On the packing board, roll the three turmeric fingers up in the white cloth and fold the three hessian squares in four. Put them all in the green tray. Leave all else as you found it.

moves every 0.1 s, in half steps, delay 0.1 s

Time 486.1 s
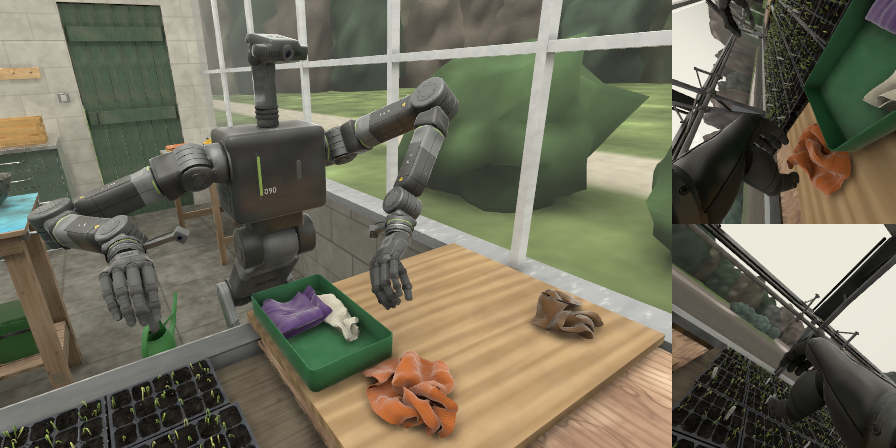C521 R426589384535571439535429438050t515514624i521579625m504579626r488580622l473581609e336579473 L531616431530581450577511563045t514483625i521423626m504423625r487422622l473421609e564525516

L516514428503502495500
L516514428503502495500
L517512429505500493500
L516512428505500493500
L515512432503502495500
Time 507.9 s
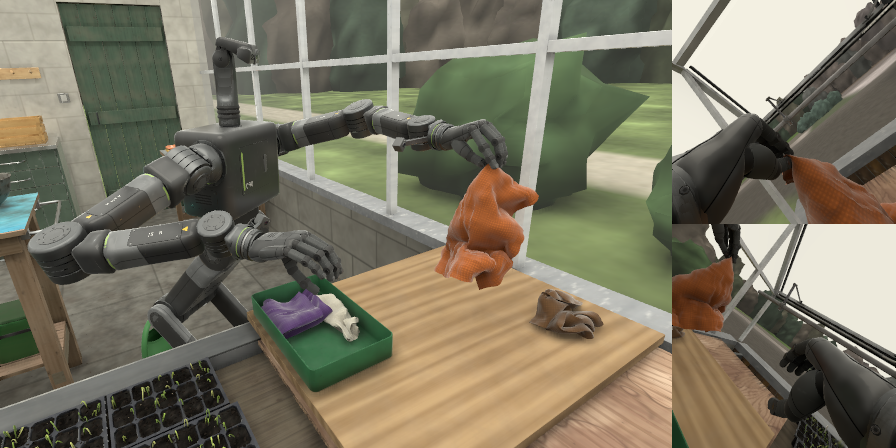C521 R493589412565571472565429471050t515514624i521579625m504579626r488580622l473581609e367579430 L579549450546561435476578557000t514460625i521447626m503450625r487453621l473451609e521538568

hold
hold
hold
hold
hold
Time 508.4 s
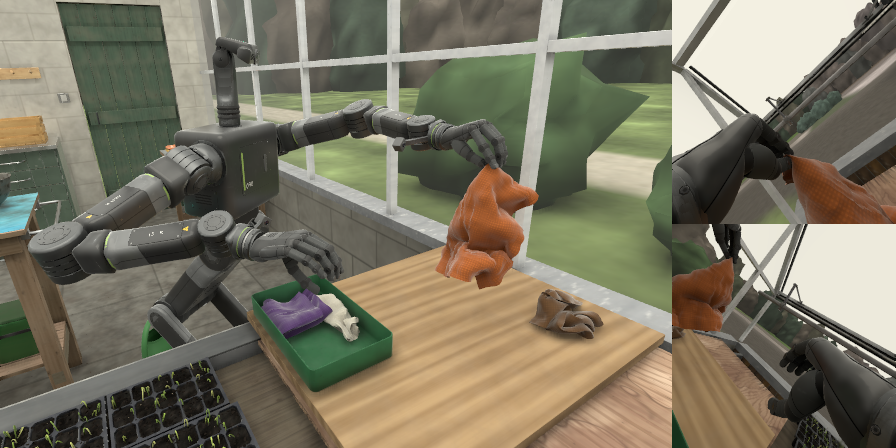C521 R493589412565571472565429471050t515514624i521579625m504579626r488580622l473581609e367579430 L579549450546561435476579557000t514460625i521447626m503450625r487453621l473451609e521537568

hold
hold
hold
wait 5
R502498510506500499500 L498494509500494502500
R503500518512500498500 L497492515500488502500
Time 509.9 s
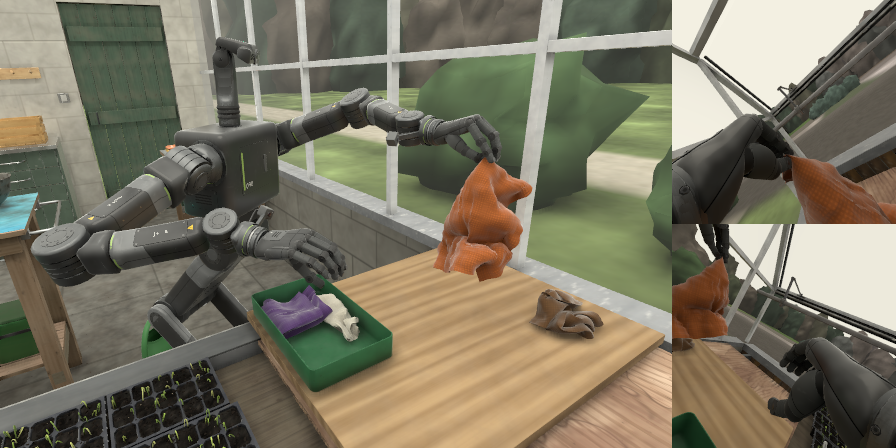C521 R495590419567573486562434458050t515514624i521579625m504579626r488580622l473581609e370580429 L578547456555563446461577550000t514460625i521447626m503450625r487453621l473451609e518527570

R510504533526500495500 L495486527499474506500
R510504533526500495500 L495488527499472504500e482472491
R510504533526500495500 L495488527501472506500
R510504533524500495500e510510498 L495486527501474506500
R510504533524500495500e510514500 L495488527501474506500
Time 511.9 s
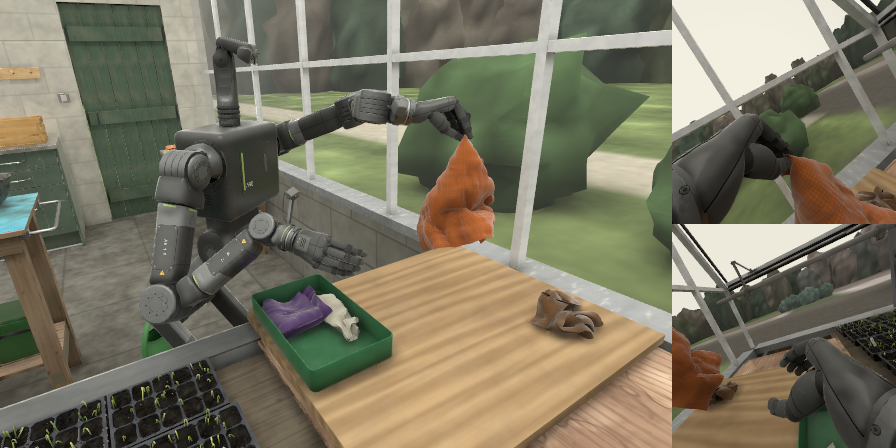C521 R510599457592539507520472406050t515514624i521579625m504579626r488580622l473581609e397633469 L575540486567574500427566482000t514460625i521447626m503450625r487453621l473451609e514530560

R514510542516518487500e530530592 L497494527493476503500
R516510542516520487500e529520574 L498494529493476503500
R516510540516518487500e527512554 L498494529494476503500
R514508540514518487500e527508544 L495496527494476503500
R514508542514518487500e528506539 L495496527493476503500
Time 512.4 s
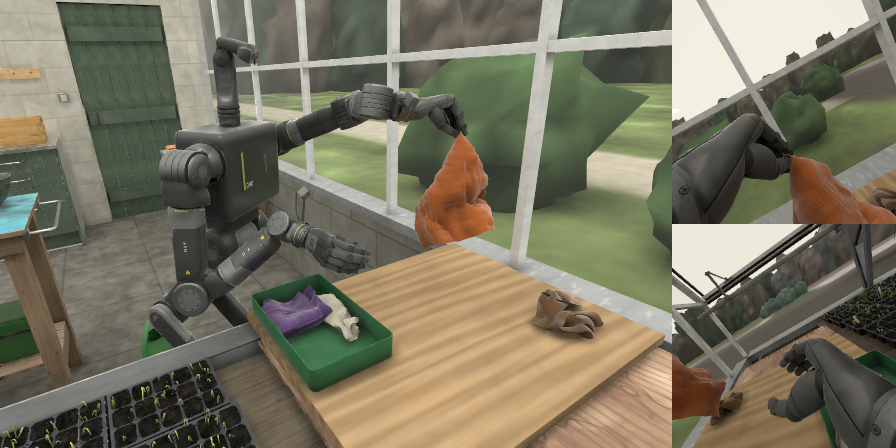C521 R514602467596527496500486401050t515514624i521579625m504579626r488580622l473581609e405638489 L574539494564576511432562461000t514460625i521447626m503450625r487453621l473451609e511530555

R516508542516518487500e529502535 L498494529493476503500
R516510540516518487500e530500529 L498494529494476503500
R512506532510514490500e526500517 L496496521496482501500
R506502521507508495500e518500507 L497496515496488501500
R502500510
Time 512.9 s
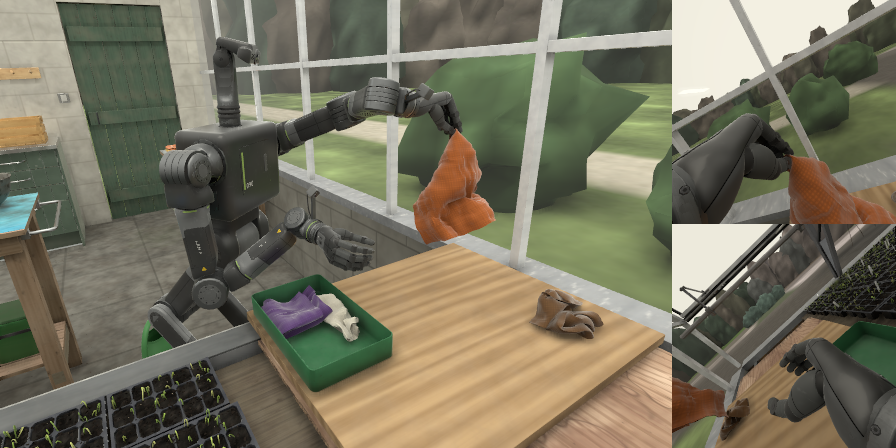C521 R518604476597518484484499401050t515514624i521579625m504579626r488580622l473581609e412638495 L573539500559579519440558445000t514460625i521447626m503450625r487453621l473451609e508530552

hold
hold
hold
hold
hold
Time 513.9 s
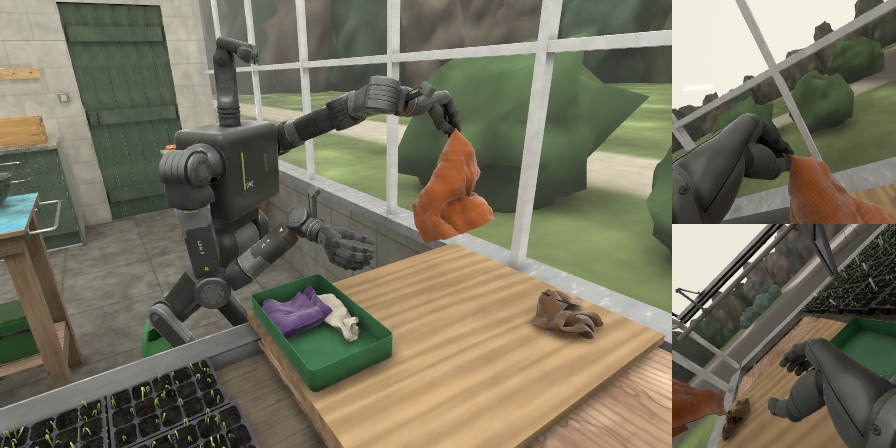C521 R518604477597518484483500401050t515514624i521579625m504579626r488580622l473581609e412638495 L573538501558579519440557444000t514460625i521447626m503450625r487453621l473451609e508530552

hold
R498496500
hold
hold
hold
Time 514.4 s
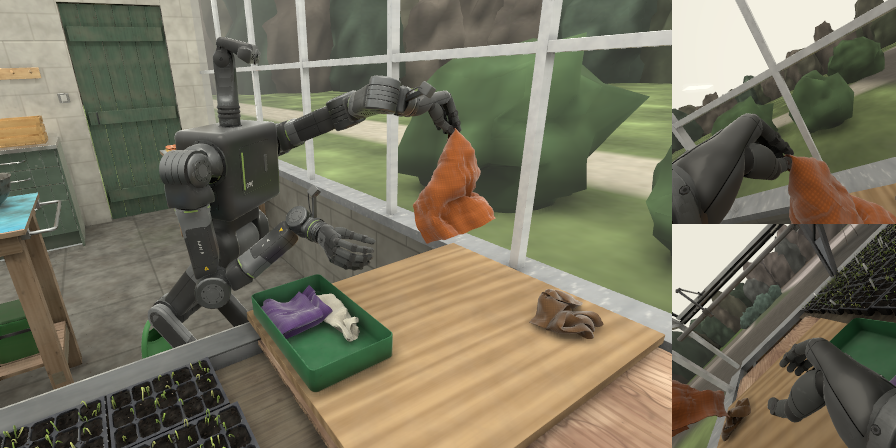C521 R518604477597518484483500401050t515514624i521579625m504579626r488580622l473581609e412638495 L573538501558579519440557444000t514460625i521447626m503450625r487453621l473451609e508530552

hold
hold
hold
hold
hold
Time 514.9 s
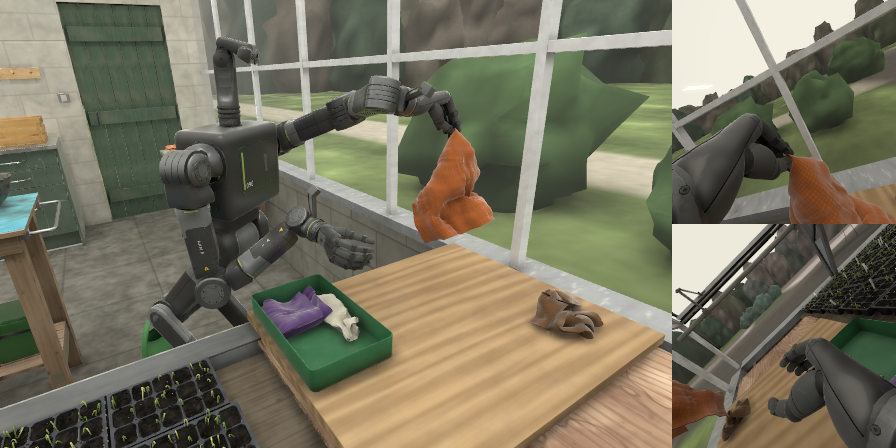C521 R518604477597518484483500401050t515514624i521579625m504579626r488580622l473581609e412638495 L573538501558579519440557444000t514460625i521447626m503450625r487453621l473451609e508530552

hold
hold
hold
hold
hold
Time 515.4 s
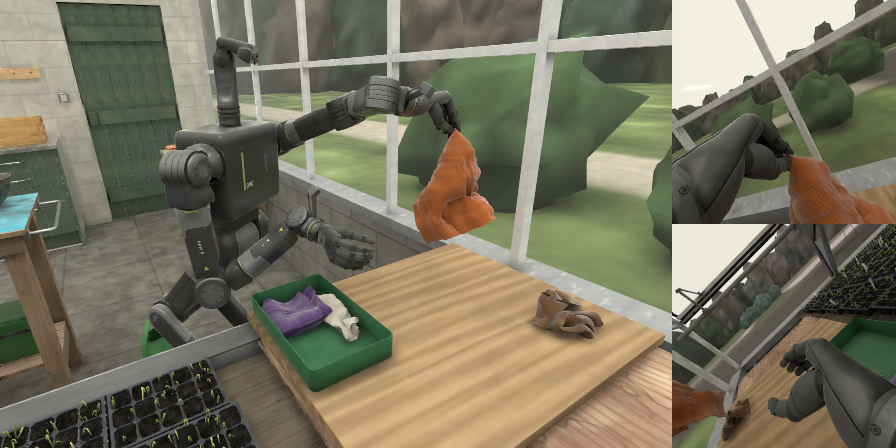C521 R518604477597518484483500401050t515514624i521579625m504579626r488580622l473581609e412638495 L573538501558579519440557444000t514460625i521447626m503450625r487453621l473451609e508530552

hold
hold
hold
hold
hold
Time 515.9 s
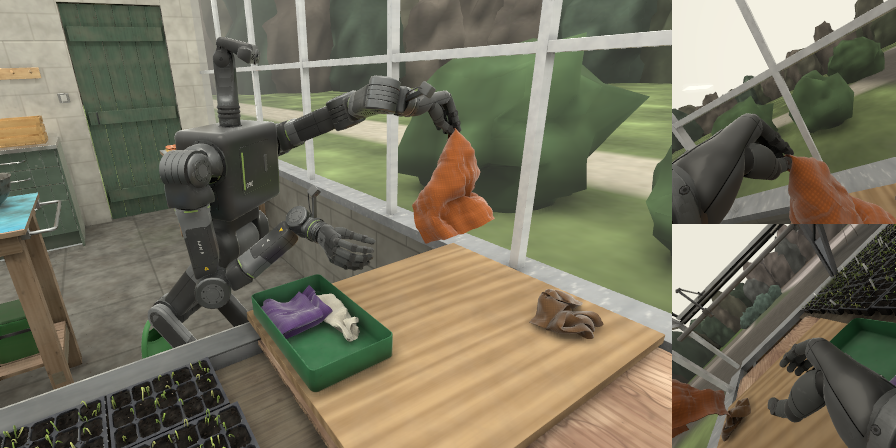C521 R518604477597518484483500401050t515514624i521579625m504579626r488580622l473581609e412638495 L573538501558579519440557444000t514460625i521447626m503450625r487453621l473451609e508530552

hold
hold
hold
R510498510499504496500e517498491
R524496518499506494500e537496483
R538496525497510494500e557492481
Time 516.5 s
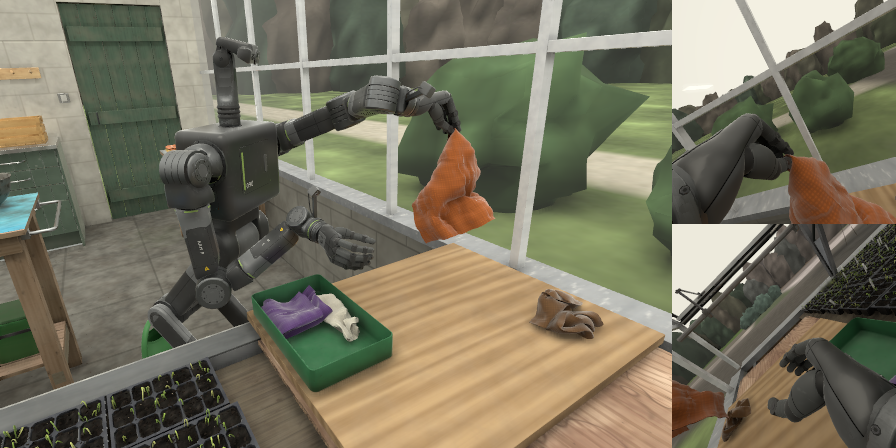C521 R520603478597516482481500402050t515514624i521579625m504579626r488580622l473581609e415638493 L573538501558579519440557444000t514460625i521447626m503450625r487453621l473451609e508530552

R549494531497512493500e567488499
R554494534498514490500e570484515
R552494537498512490500e574480506
R553494532498512490500e580474491
R553494522498512492500e579468485
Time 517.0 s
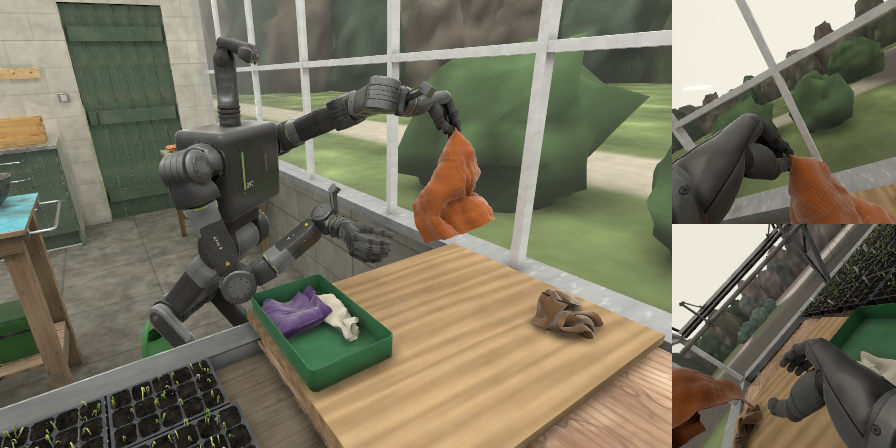C521 R533602486595508471470500404050t515514624i521579625m504579626r488580622l473581609e435633493 L573538501558579519440557444000t514460625i521447626m503450625r487453621l473451609e508530552

R547494509499508496500e566468481
R540494498e548472476
R537496491e541474472
R536496487e537474472
R536496487e531476482
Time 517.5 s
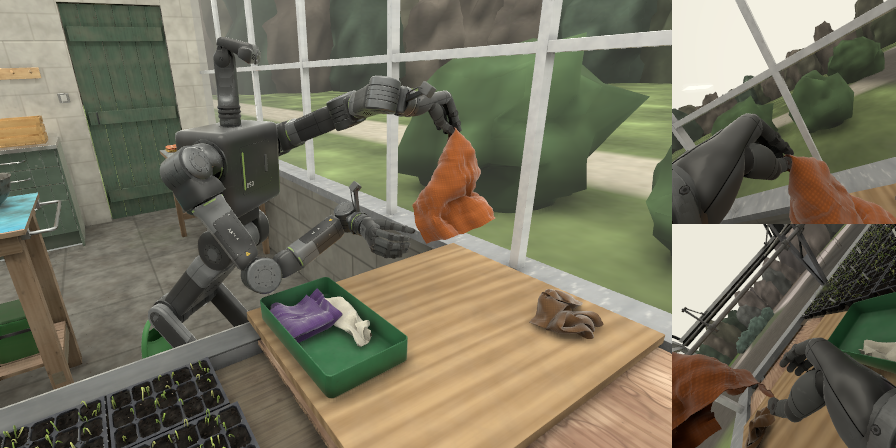C521 R546601487594505466466500406050t515514624i521579625m504579626r488580622l473581609e449625487 L573538501558579519440557444000t514460625i521447626m503450625r487453621l473451609e508530552

R536494487e530476486
R527496491e522482490
R517498495
R508496498
hold
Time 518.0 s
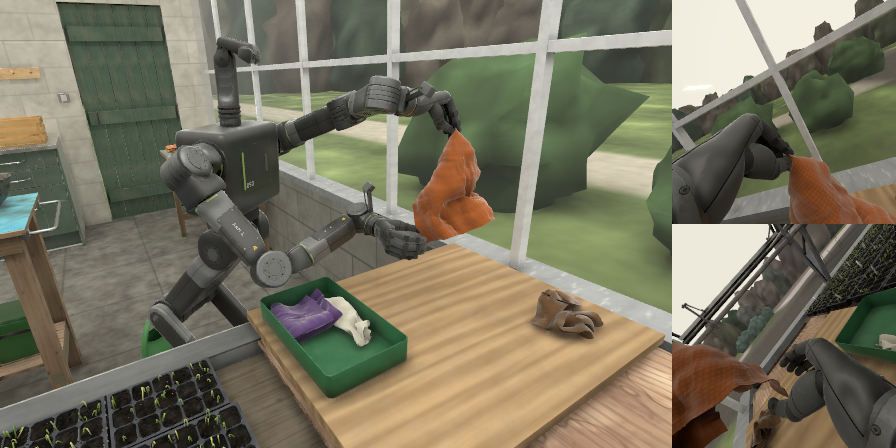C521 R554601484594505466466500406050t515514624i521579625m504579626r488580622l473581609e454621485 L573538501558579519440557444000t514460625i521447626m503450625r487453621l473451609e508529553

hold
hold
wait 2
Rt500505500i500496500m500495500r500495500l500495500
Ri500495500m500494500
Rt500505500i500495500m500494500r500494500l500495500
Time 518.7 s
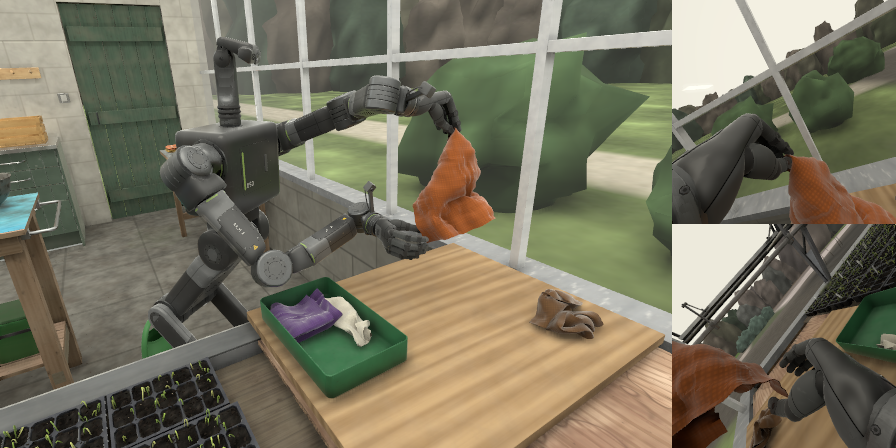C521 R554601484594505466466501406043t515518624i521576625m504575626r488576622l473577609e454621485 L573538501558579519440557444000t514460625i521447626m503450625r487453621l473451609e508529553

Rt500504500i500495500m500494500r500494500l500495500
Rt500504500i500495500m500494500r500494500l500495500
Rt500504500i500495500m500494500r500494500l500495500
Rt500504500i500495500m500494500r500494500l500495500
Rt500504500i500495500m500494500r500494500l500495500
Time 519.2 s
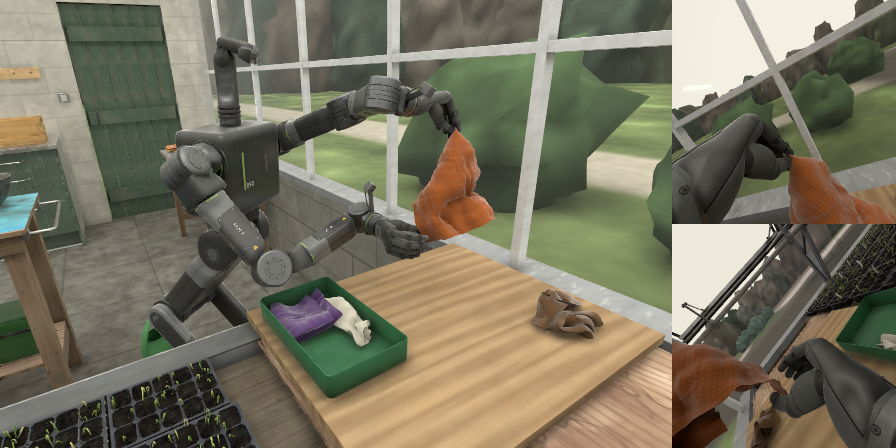C521 R554601484594505466466500406029t515523624i521568625m504566626r488567622l473570609e454621485 L573538501558579519440557444000t514460625i521447626m503450625r487453621l473451609e508529553

Rt500504500i500495500m500494500r500494500l500495500
Rt500505500i500495500m500494500r500494499l500495500
Rt500505500i500495500m500494499r500494499l500495500
Rt500505500i500495500m500494499r500494500l500495500
Rt500505500i500495500m500494500l500495500
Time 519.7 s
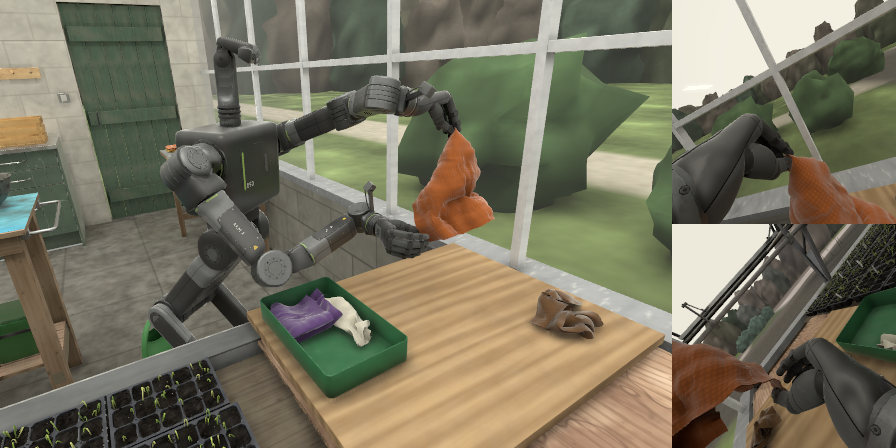C521 R554601484594505466466500406013t515530624i521560625m504556625r488558621l472562609e454621485 L573538501558579519440557444000t514460625i521447626m503450625r487453621l473451609e508529553

Rt500505500i500495500m500495500r500495500l500495500
Rt500505500i500495500m500496500r500495500l500495500
Rt500505500i500494500l500495500
Rt500505500i500494500m500495500r500495500l500495500
Rt500505500i500494499r500495500l500495500
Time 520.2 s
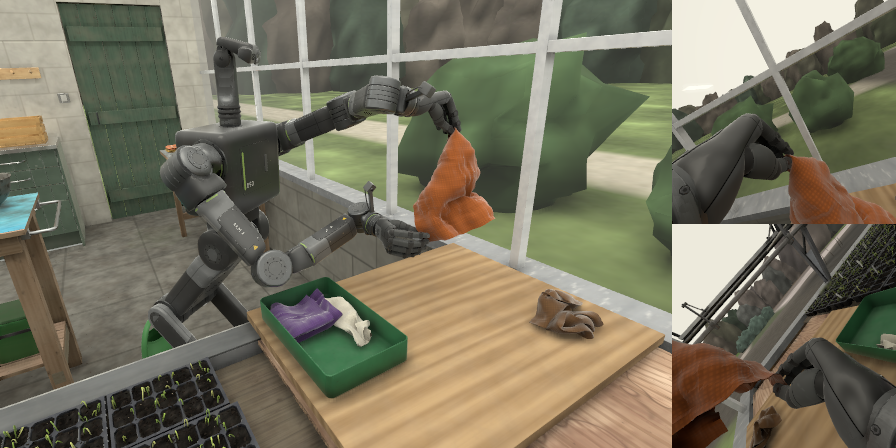C521 R554601484594505466466500406000t515538625i521553626m503550625r488551622l472554609e454621485 L573538501558579519440557444000t514460625i521447626m503450625r487453621l473451609e508529553

Rt500506500i500494499l500495500
Rt500508499
Rt500506498i499496499m501498499
Rt500511497i499493498m501497499
Rt501515495i499491497m501495498
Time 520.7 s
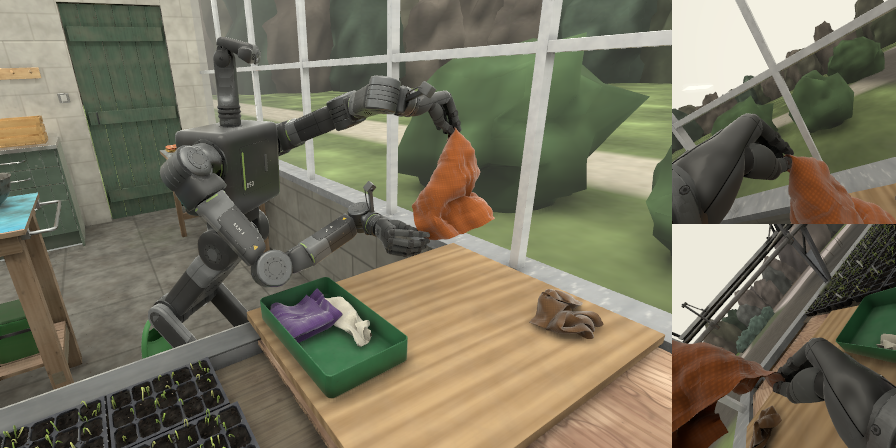C521 R554601484594505466466500406000t515538626i522551626m504548626r488547622l472549609e454621485 L573538501558579519440557444000t514460625i521447626m503450625r487453621l473451609e508529553

Ri499491497
hold
hold
hold
hold
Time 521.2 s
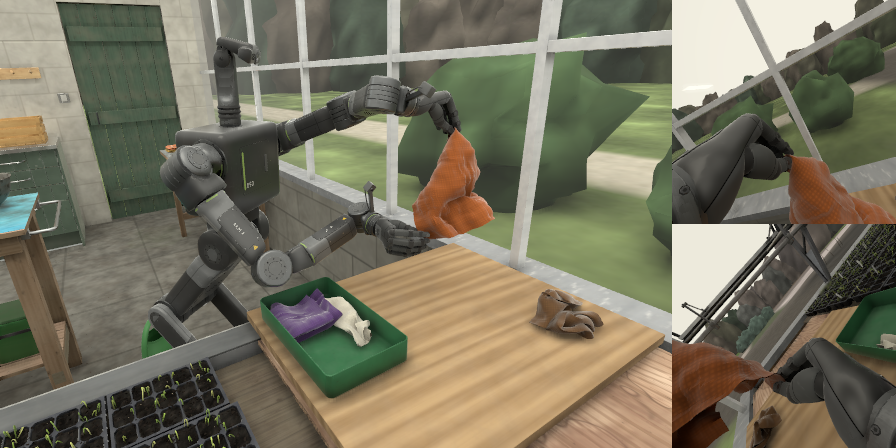C521 R554601484594505466466500406000t516538626i522551626m504547626r488547622l472549609e454621485 L573538501558579519440557444000t514460625i521447626m503450625r487453621l473451609e508529553

hold
hold
hold
hold
hold
hold
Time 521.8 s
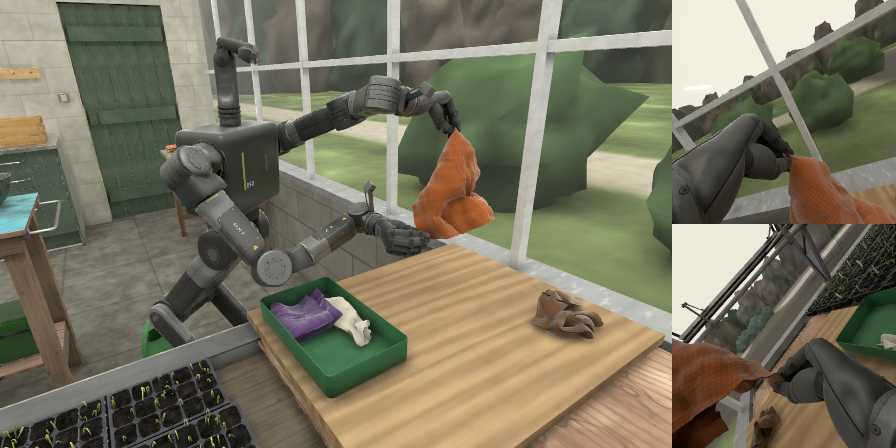C521 R554601484594505466466500406000t516538626i522551626m504547626r488547622l472549609e454621485 L573538501558579519440557444000t514460625i521447626m503450625r487453621l473451609e508529553

hold
hold
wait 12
Re504496491
Re513484473
Re521472459
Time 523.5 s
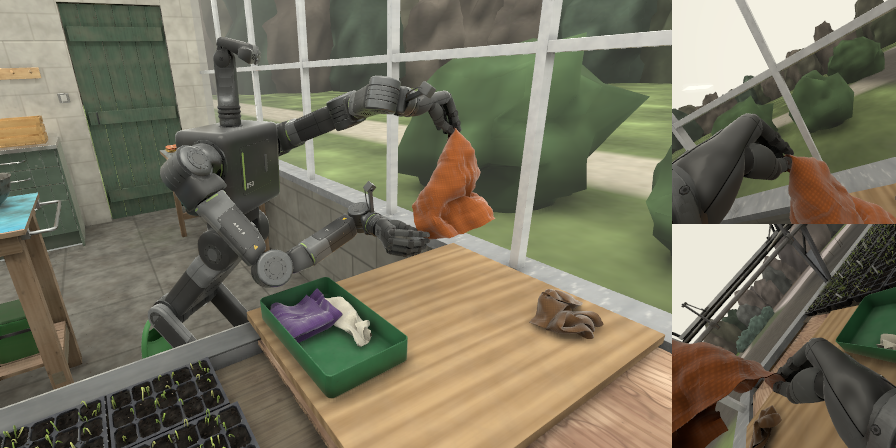C521 R554601484594505466466501406000t516538626i522551626m504547626r488547622l472549609e456620483 L573538501558579519440557444000t514460625i521447626m503450625r487453621l473451609e508530553

Re524466457
Re523464461
R498498500e519472472
Re509486486
hold
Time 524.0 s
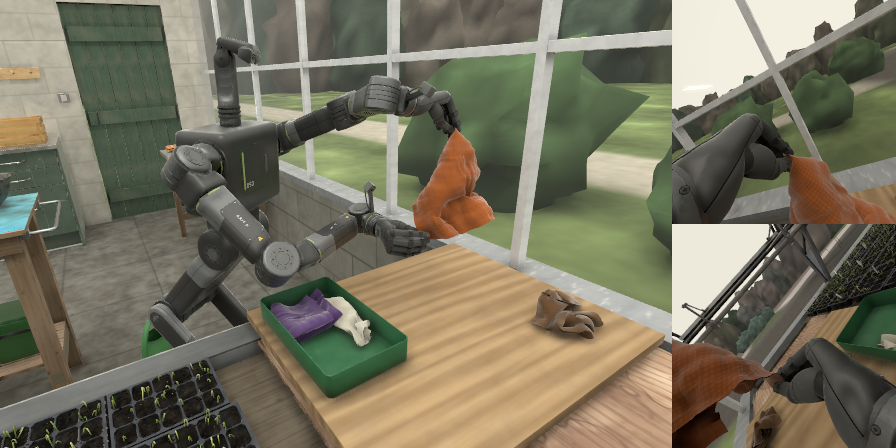C521 R554601484594505466466501406000t516538626i522551626m504547626r488547622l472549609e461612474 L573538501558579519440557444000t514460625i521447626m503450625r487453621l473451609e508530553

hold
hold
hold
R500482498498500502500e499502504 L506496509498502498500
R503464495496498503500e497504507 L512494520494504499500
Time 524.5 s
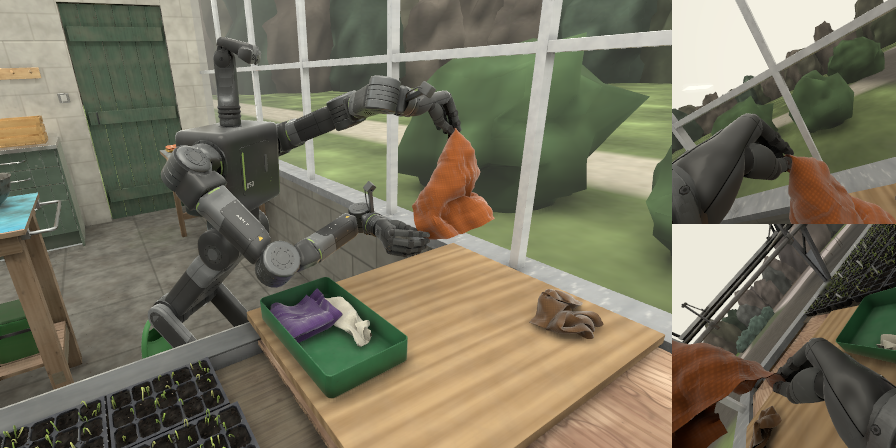C521 R554600483594505466466500406000t516538626i522551626m504547626r488547622l472549609e461612475 L573538501559579518440557444000t514460625i521447626m503450625r487453621l473451609e509529554

R506444491497496505500e500504508 L520492531491504498500
R508430488495496507500e507494503 L526490538489506498500
R505424485495496507500e514482489 L528494541487508496500
R500428482494494509500e514476477 L524500540487506496500
R495444483491490514500e506478466 L516506531487506498500
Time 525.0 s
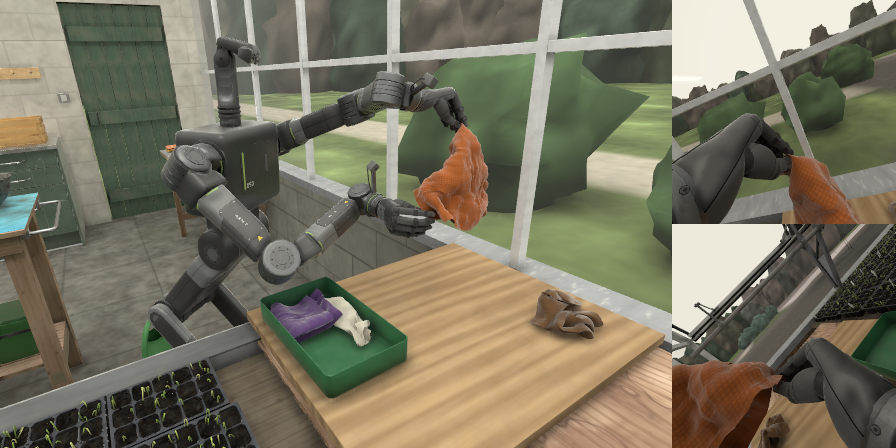C521 R555583480595511470470494405000t516538626i522551626m504547626r488547622l472549609e462610473 L581537510561579507439553442000t514460625i521447626m503450625r487453621l473451609e518529568

R493458483487486517500 L508504521487506498500
R488466482485484517500 L503504516489504496500
R488468482483484518500 L503506516489504496500
R489468484483484520500 L503508518489506498500
R489468484485484519500 L504508520487506498500
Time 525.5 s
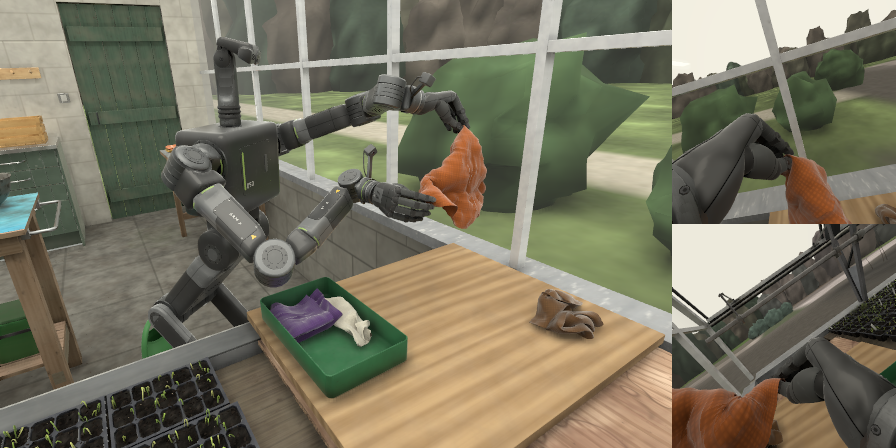C521 R553574475595524481487476404000t516538626i522551626m504547626r488547622l472549609e460605461 L583540515563577495437548440000t514460625i521447626m503450625r487453621l473451609e523531578

R487466484485482519500 L504510520487504498500
R486466482485482519500e486470452 L503510518487504496500
R488466482485484519500e489466453 L503510518489506496500
R488468482485484519500 L504510520489506498500
R487468484485482519500 L504512520487504498500
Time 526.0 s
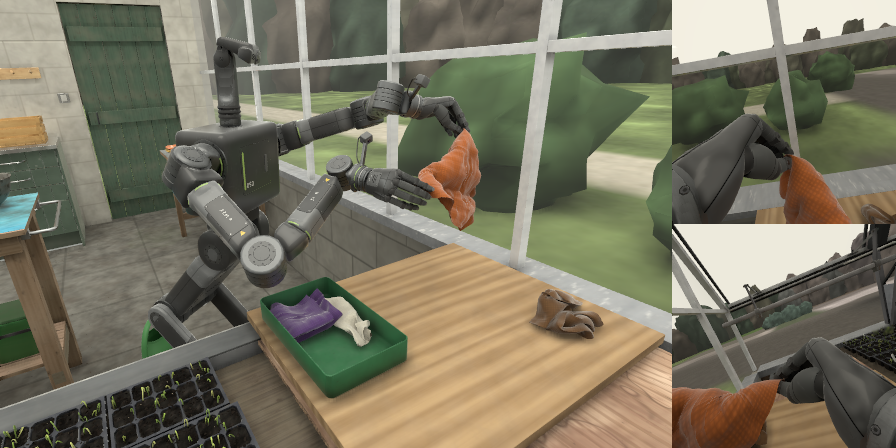C521 R550566471592539491508462408000t516539626i522551626m504547626r488547622l472549609e457597450 L584543519565574483435543438000t514460625i521447626m503450625r487453621l473451609e526535588

R487466484485482519500 L503510518487504496500
R488466482485484519500 L501510518489504496500
R488466482483484520500 L501512518489506498500
R489468486483482520500 L501512516487506498500e507512533
R490466490485482519500 L501512514487504498500
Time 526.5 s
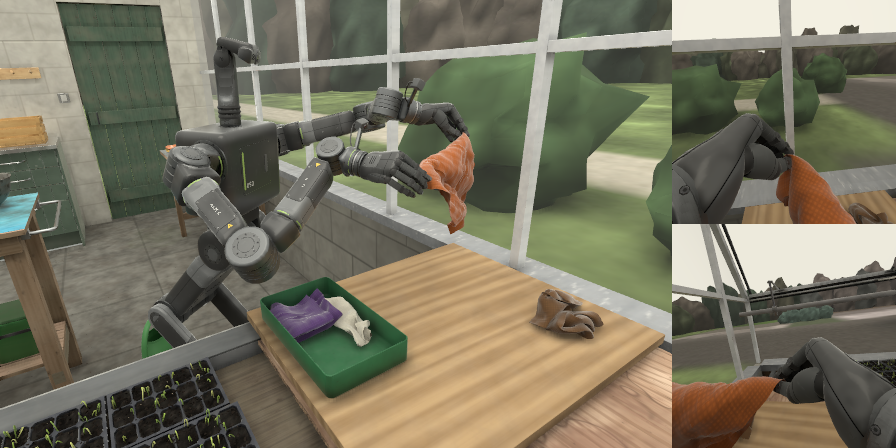C521 R547559466583555499530453417000t516539625i522551626m504547626r488547622l472549609e454588440 L585546523566570472433538436000t514460625i521447626m503450625r487453621l473451609e529540597

R490464492485484517500 L498514513487504496500
R493466493483484518500 L496518513487504496500
R493466497481486516500e498456480 L492526512485504495500
R494464503478486510500 L488536512483502495500
R495464507475488509500 L483542509480500494500
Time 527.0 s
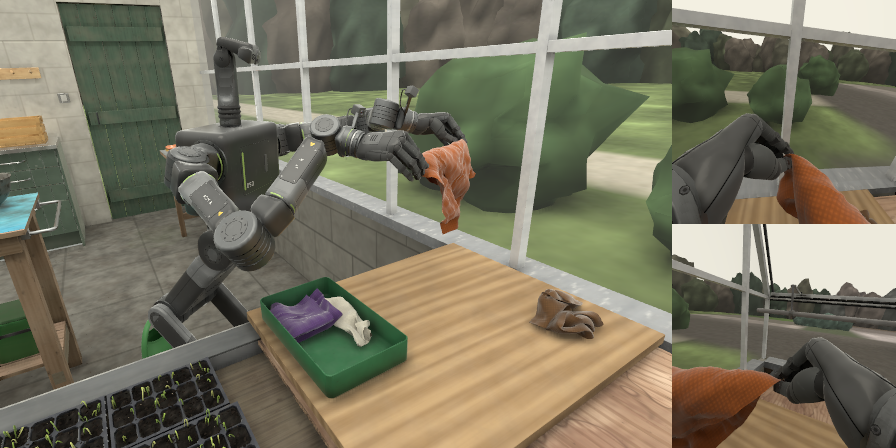C521 R545550465575567499548445432000t515539625i522551626m504547626r488547622l472549609e453577435 L584553525567563461432531434000t514460625i521447626m503450625r487453621l473451609e530546604

R496464511475488509500 L478546502478500494500e503538516
R496464513475486509500 L478546500478500494500e501532516
R497464515475486509500 L475546499480500494500
R497462515475488509500t501514495 L475546499480500494500
R497464515475488509500 L476548501480502494500
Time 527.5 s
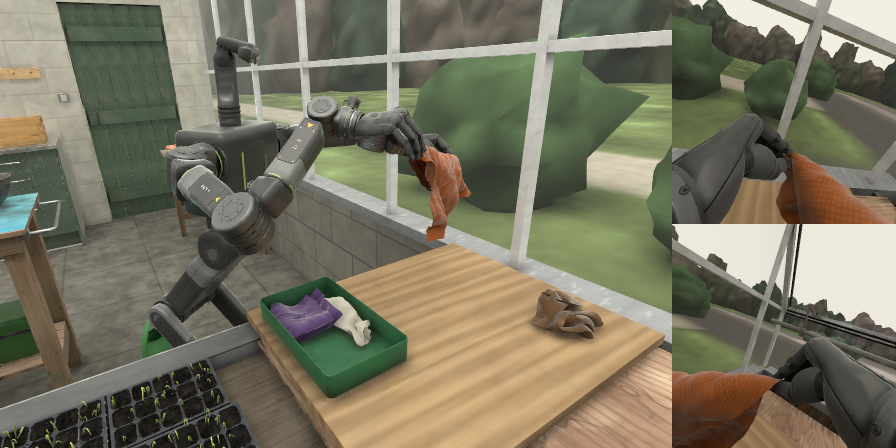C521 R545541468569572491560436453000t515539625i522551626m504547626r488547622l472549609e454567434 L579566525571550450434522428000t514460625i521447626m503450625r487453621l473451609e530557608

R499464515475486509500 L478546500480502494500
R499466515475486509500 L477544498480500494500
R496472513481490506500 L482534500485500495500e496546501
R496480509489494504500 L488522500489500496500e496540501
L494510501
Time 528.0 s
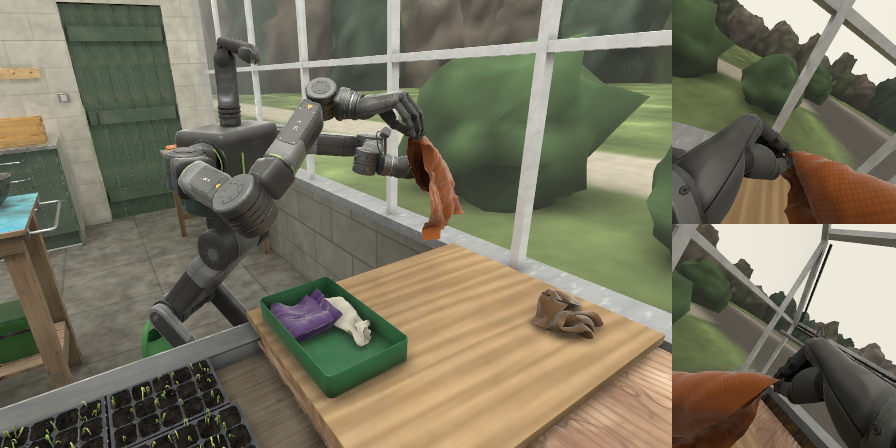C521 R545534471565574483569433472000t515539625i522551626m504547626r488547622l472549609e456560434 L574576524573538442434514426000t514460625i521447626m503450625r487453621l473451609e529569610

R498494500498498500500
hold
hold
hold
hold
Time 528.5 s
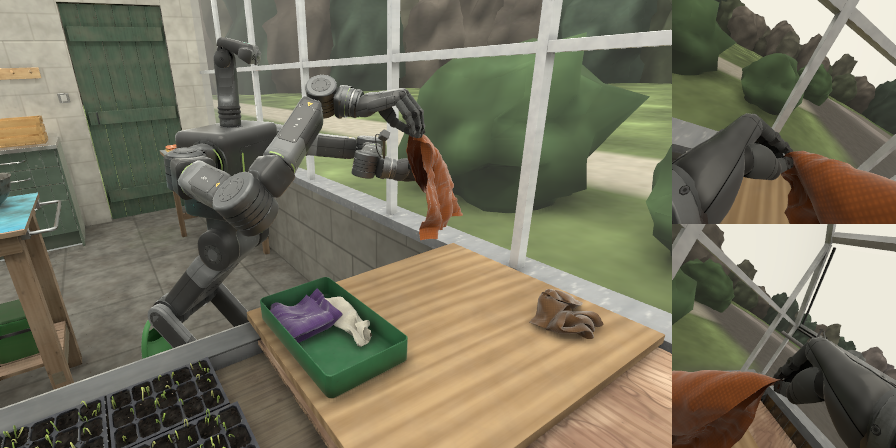C521 R545534470565574483569433473000t515539625i522551626m504547626r488547622l472549609e456560434 L574576524573537442434514426000t514460625i521447626m503450625r487453621l473451609e529569609

hold
hold
hold
hold
hold
